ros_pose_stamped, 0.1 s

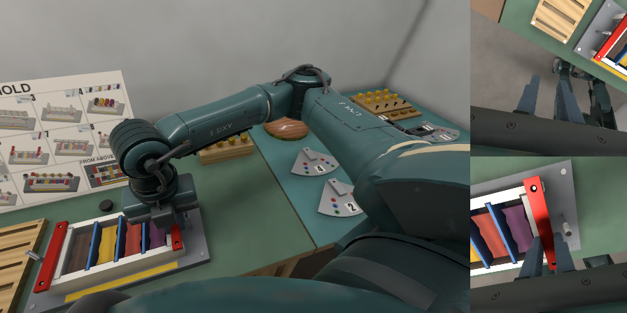R 333 -48 83, 1 -1 -100, -25 -97 0, 17. L 326 311 238, -1 -1 -100, 1 -100 1, 27. Base. Camera 99 -44 466, 61 -39 -69, -53 -85 0
right_pose: {position: {x: 0.3328, y: -0.0476, z: 0.0827}, orientation: {x: 0.992, y: -0.126, z: 0.006, w: 0.003}}
right_gripper: {position: 0.0169}
left_pose: {position: {x: 0.3255, y: 0.3111, z: 0.2375}, orientation: {x: 1.000, y: 0.005, z: -0.004, w: 0.005}}
left_gripper: {position: 0.0269}
base: {forward: 0.0000, left: 0.0000, turn_left: 0.000}

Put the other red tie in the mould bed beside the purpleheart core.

right_pose: {position: {x: 0.3328, y: -0.0476, z: 0.0794}, orientation: {x: 0.992, y: -0.126, z: 0.007, w: 0.003}}
right_gripper: {position: 0.0003}
base: {forward: -0.0001, left: 0.0002, turn_left: 0.000}
